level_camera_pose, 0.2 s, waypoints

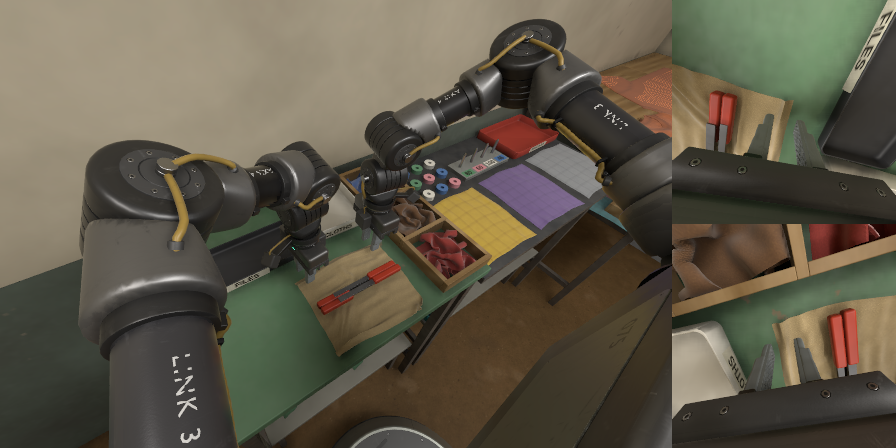R 111 577 476, 0 100 0, 51 0 -86, 27. L -43 577 379, 0 100 0, -61 0 80, 28. Base. Camera 615, 3 74 67, 100 -5 0
R528644369500600500551500414027 L489644345500600500439500580028 B500500500

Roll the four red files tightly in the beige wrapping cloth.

R528645369500600500552500414027 L489645345500600500439500580025
